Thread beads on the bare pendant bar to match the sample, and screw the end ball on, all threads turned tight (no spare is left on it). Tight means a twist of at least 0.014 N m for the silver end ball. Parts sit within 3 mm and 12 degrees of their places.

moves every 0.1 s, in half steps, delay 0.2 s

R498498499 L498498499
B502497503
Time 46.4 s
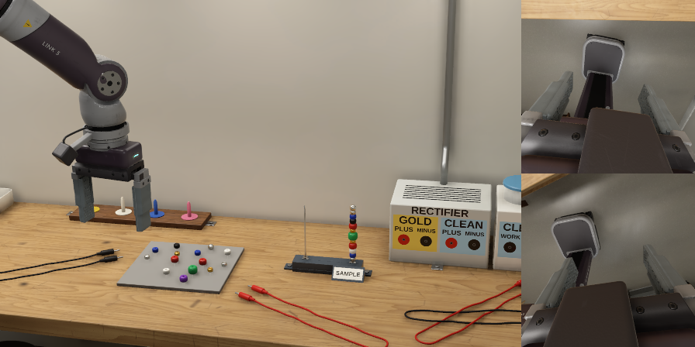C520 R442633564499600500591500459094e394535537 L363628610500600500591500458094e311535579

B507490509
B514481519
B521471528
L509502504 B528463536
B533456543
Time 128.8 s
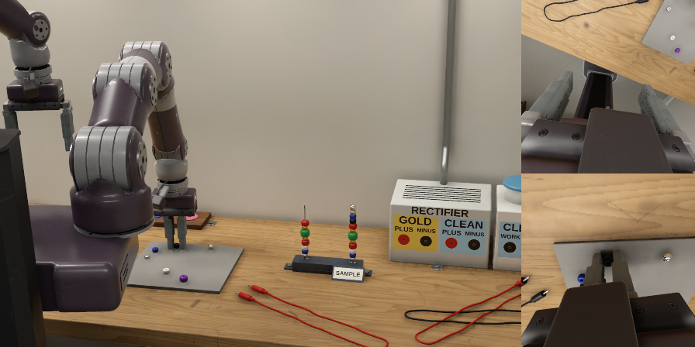C520 R451702689500600500600500491016e448589648 L396628647500600500600500498094e361536597

hold
R499498498500500500497
R499498498500500500497
R499498498500500500497
R499498498500500500497
R499498498500500500497
R499498498500500500497
R499494498500500500497
R499482498500500500497
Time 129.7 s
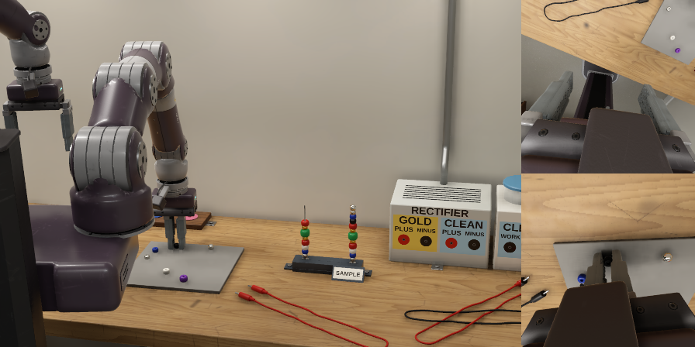C520 R451702689500600500600500491013e448589648 L396628647500600500600500498094e361536597

R501464496500500500497
R516442490500500500497
R533424485500502500497
R551432480500512500497
R562450475500522500497
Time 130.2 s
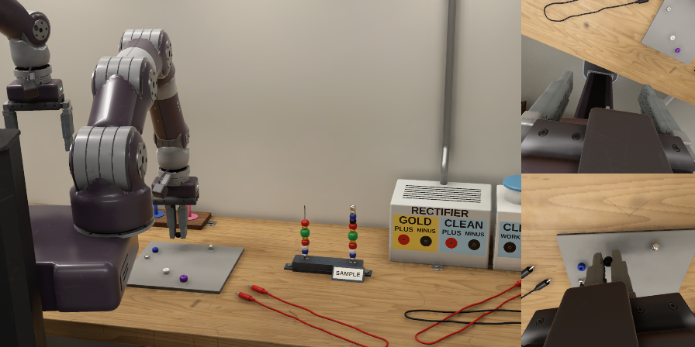C520 R454693688500600500600500491013e448583646 L396628647500600500600500498094e361536597

R575458470500526500500
R584456467499526498500
R590452466498524499500
R592452463498524499500
R589452462499524498497
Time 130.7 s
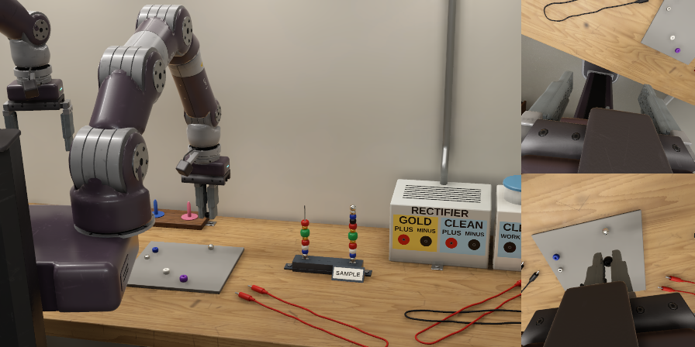C520 R472680681500600501596501472013e459571638 L396628647500600500600500498094e361536597

R588452464499524498497
R581456468500526500497
R575462470500530500497
R577466469499528498497
R582470468498524499500
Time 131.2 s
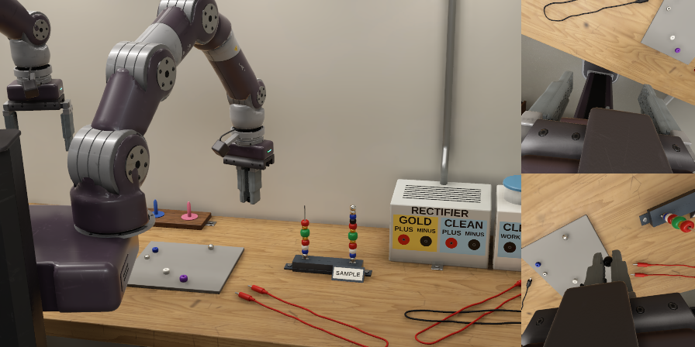C520 R495668673499600501587501451013e470563629 L396628647500600500600500498094e361536597

R588478464498520499497
R588484464499516498497
R567492472499512498497
R542496480499508498497
R520498490499504498497
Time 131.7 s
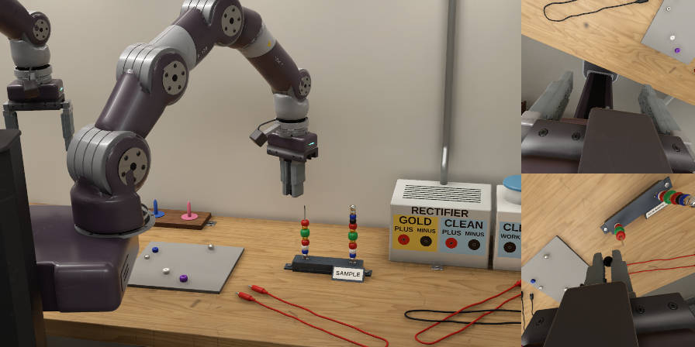C520 R517663664500600500576500435013e481563623 L396628647500600500600500498094e361536597

R505498497502500499497
R498498499500500500497
R497498497500500500497
R497500497499500498497
R497510497499500498497
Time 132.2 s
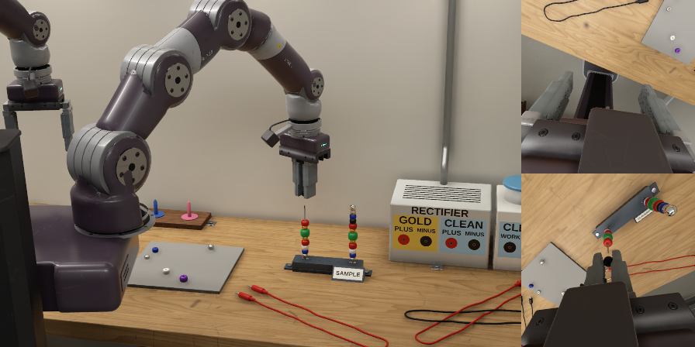C520 R522663663500600500574500433013e484564621 L396628647500600500600500498094e361536597

R496520499500500500497
R496524499500500500497
R498522499502500499497
R498524499502500499497
R497530497500500500497
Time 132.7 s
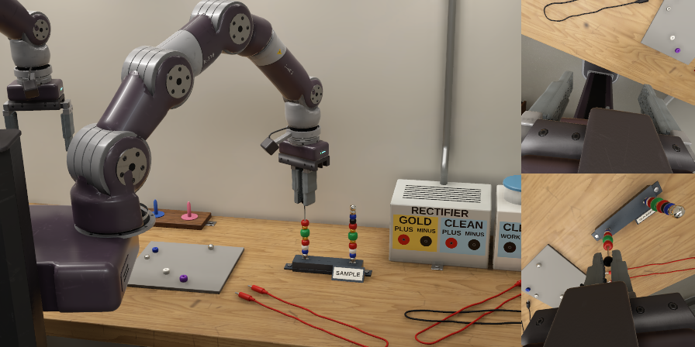C520 R521667663500600500574500433013e485566622 L396628647500600500600500498094e361536597

R498532499500500500497
R498530499500500500497
R498518499500500500497
R499504498502500499497
R499498496502500499497
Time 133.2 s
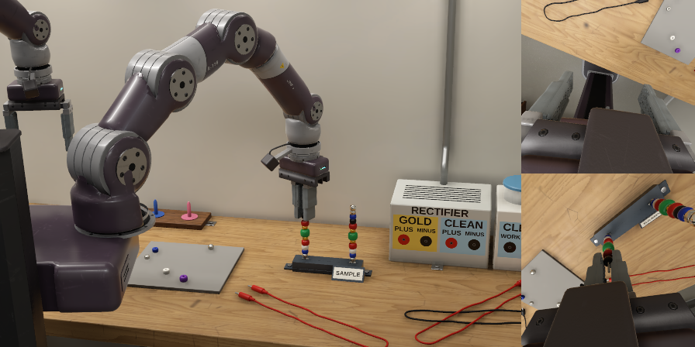C520 R521676663500600500574500433013e487571624 L396628647500600500600500498094e361536597

R497496497500500500497
R498496499500500500497
R498498499499500498509
hold
R498498499500500500500
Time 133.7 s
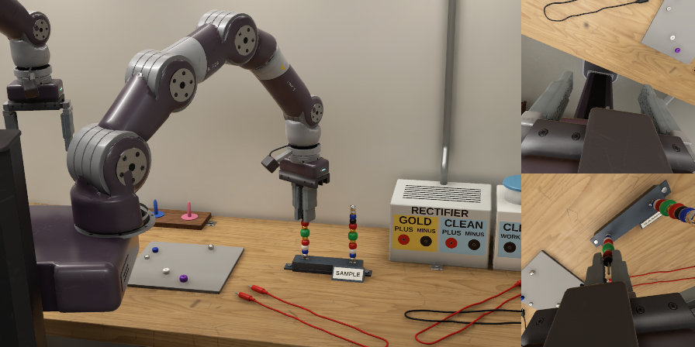C520 R521676663500600500574500433013e487572624 L396628647500600500600500498094e361536597

hold
hold
hold
R498480499
R496460499
R488434501500498500500
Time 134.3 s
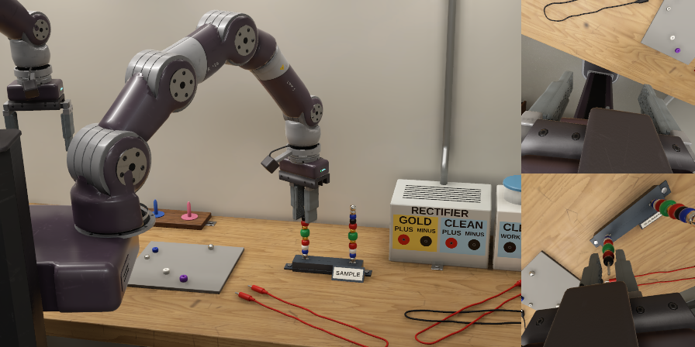C520 R521676663500600500574500433022e487572624 L396628647500600500600500498094e361536597

R474422503500494500500
R442444514500486500500
R411480522500480500500
R405506523500476500500
R411520522500474500500
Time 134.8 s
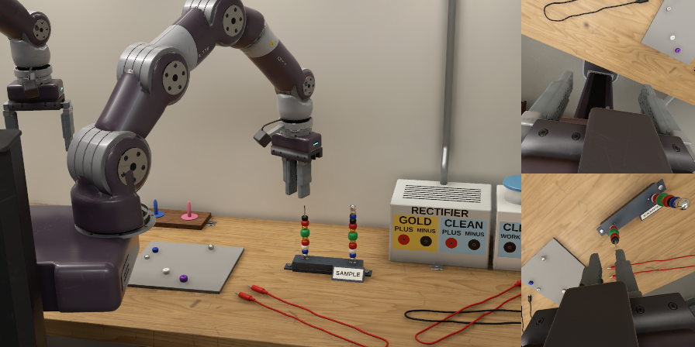C520 R515662664500600500577500436022e480562622 L396628646500600500600500498094e361536597

R411532522499474502500
R405536523501474502500e462506535 Le500502500
R401540524501474502500
R399542525500474500500
R399542525500474500500
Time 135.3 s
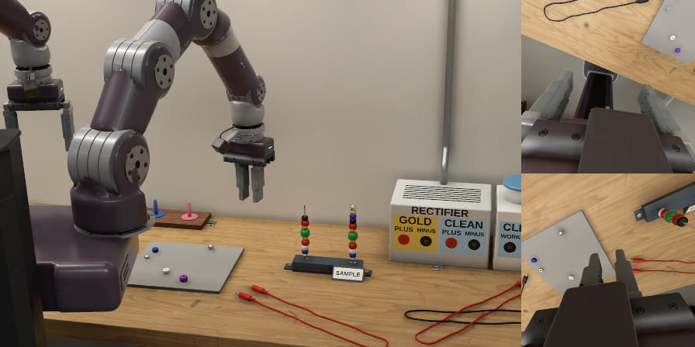C520 R491668671500600500590500456022e469561628 L396628647500600500600500498094e361537597

R397542525502474501500
R399540525502474501500
R398542523501474502500
R399542525501474502500
R401542524501476502500
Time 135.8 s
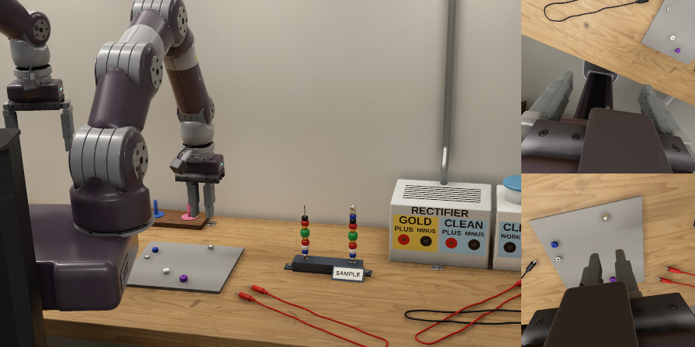C520 R465679678501600500598499478022e455567637 L396628647500600500600500498094e361537597

R414542521502478499500
R432542516502482499500
R459540509501488502500
R480536503
R494522500
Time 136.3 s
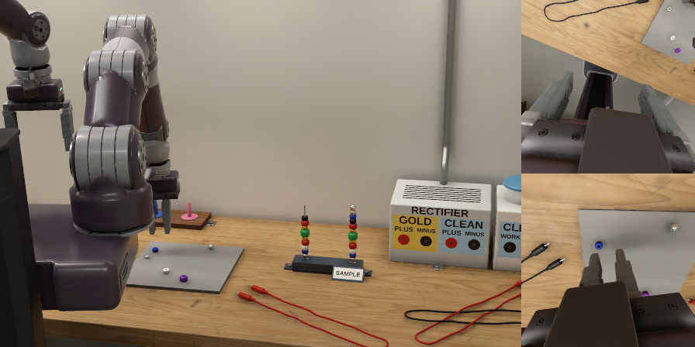C520 R442691684501600500600499499022e441577644 L396628647500600500600500498094e361537597

hold
hold
hold
R499510498
R501522498
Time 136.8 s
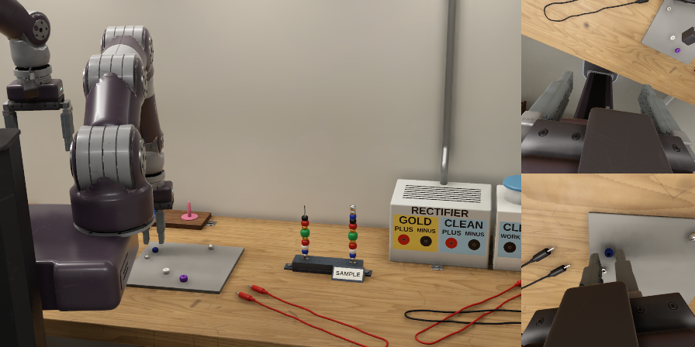C520 R440696685500600500600500501022e440581646 L396628647500600500600500498094e361537597

R501526498
R499522498502500499500
R499514498
hold
hold
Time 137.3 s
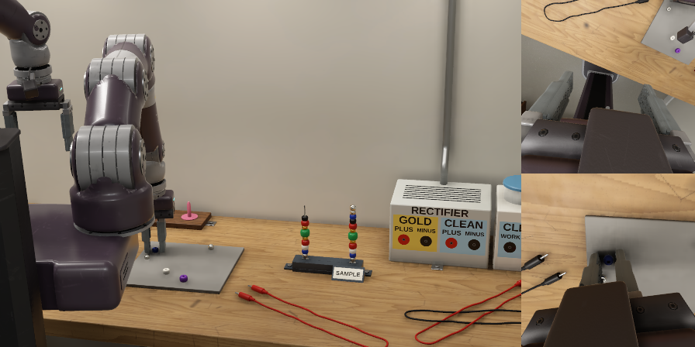C520 R440702685500600500600500501022e440585647 L396628647500600500600500498094e361537597

R499498498500500500497
R499498498500500500497
R499498498500500500497
hold
R499498498500502500497
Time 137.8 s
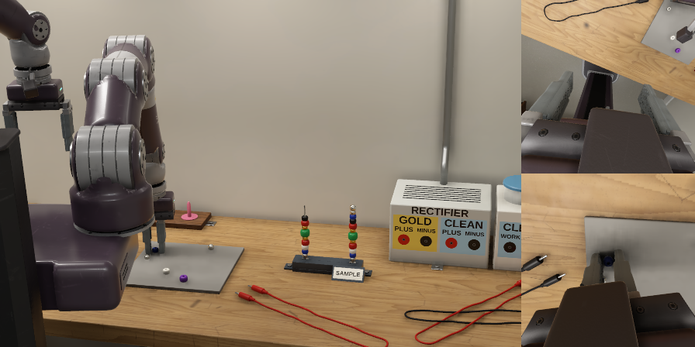C520 R440702685500600500600500501016e440586647 L396628647500600500600500498094e361537597

hold
R498498499500500500497
hold
R499498498500500500497
R499498498500500500497
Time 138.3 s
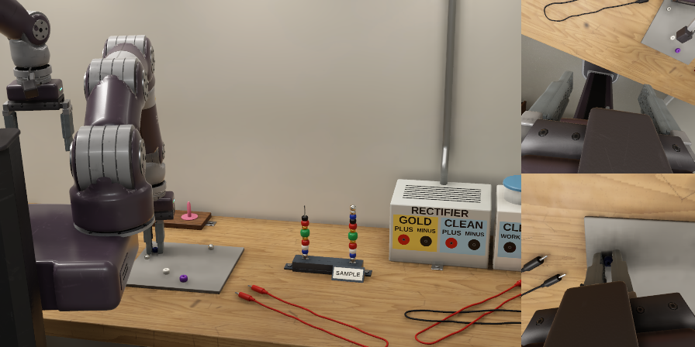C520 R440702685500600500600500501014e440586647 L396628647500600500600500498094e361537597

R499498498500500500497
R499498498500500500497
R499498498500500500497
R499496498502500499497
R499482498502500499497
R503464497500500500497
R517442493500500500497
R536428488500502500497
R552436484500512500497
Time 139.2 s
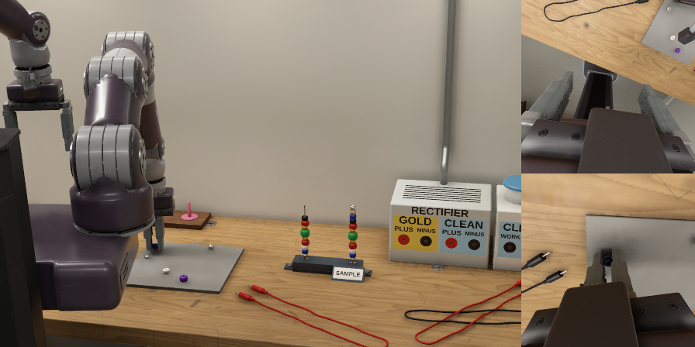C520 R440698685500600501600500501014e440583646 L396628647500600500600500498094e361537597

R559456482498522501497
R575464478498526501497
R589460476499524498497
R594456473499524498497
R594458471499524498497
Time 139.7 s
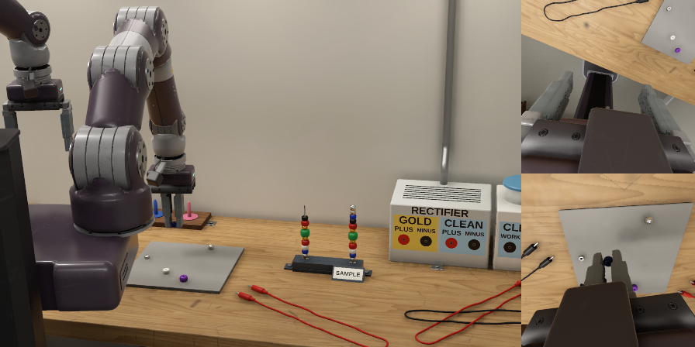C520 R454685681499600500599501488014e449571640 L396628647500600500600500498094e361537597

R594458473499526498497
R596458472499526498497
R594456473500524500497
R592458473500524500497
R581464476498528499500
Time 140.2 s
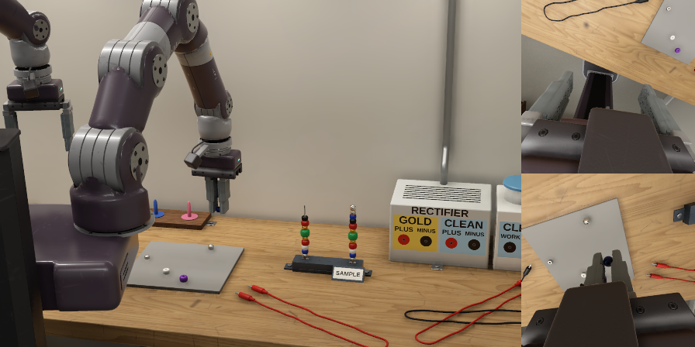C520 R479674674500600501594500465014e463563632 L396628647500600500600500498094e361537597

R569472479498530499497
R571474479499528498497
R582474474499522498497
R592478473499518498500
R590486474499516498500
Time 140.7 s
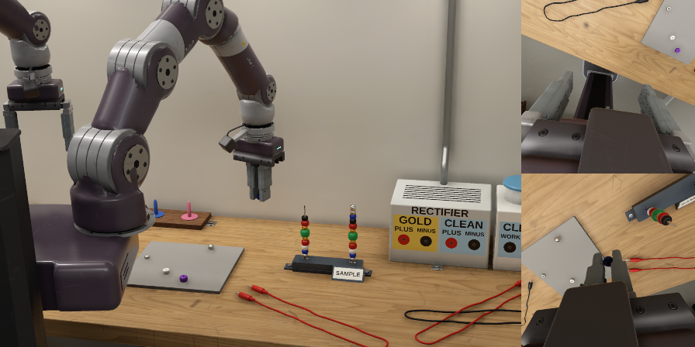C520 R500665668500600500582500443014e474561625 L396628647500600500600500498094e361537597

R569494478499512498500
R544498486499508498500
R519498493
hold
R498496499502500499500
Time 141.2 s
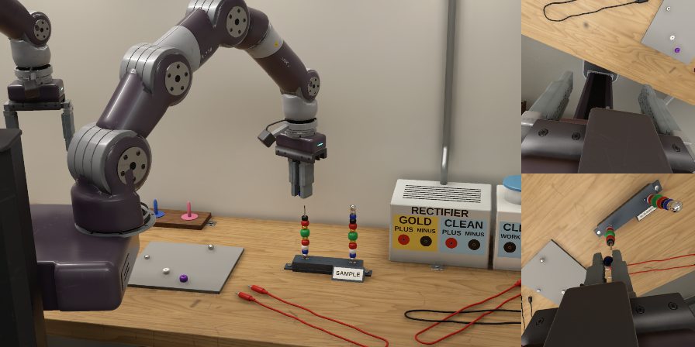C520 R521663663500600500574500433014e484564622 L396628647500600500600500498094e361537597

hold
hold
R497510497
R497520497
R498524499
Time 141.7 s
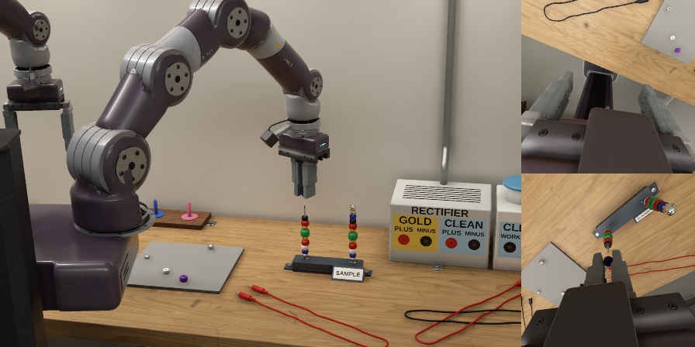C520 R521663663500600500574500433014e484564621 L396628647500600500600500498094e361537597

R498520501
R498518499
R497518497
R499522498
R499522498
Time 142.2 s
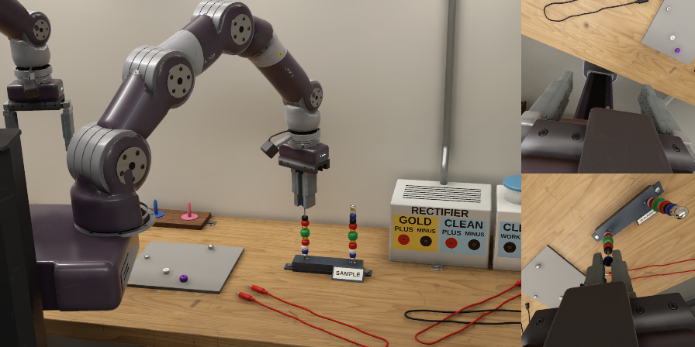C520 R521669663500600500574500433014e485567623 L396628647500600500600500498094e361537597

R498514499
hold
hold
hold
hold
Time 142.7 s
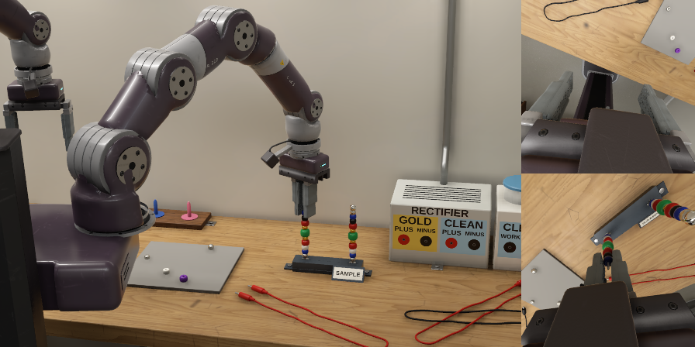C520 R521673663500600500574500433014e486570624 L396628647500600500600500498094e361537597

R497498497500500500510
R498498499500500500507
R499498498
hold
hold
hold
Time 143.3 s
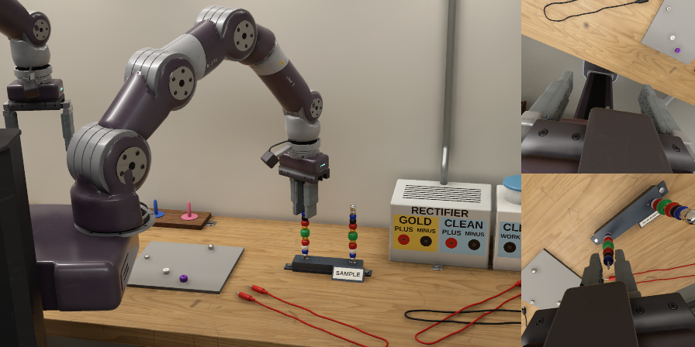C520 R521673663500600500574500433021e486570624 L396628647500600500600500498094e361537597

R498480499
R494462500
R478444502500496500500
R457438503500490500500
R428460509500484500500
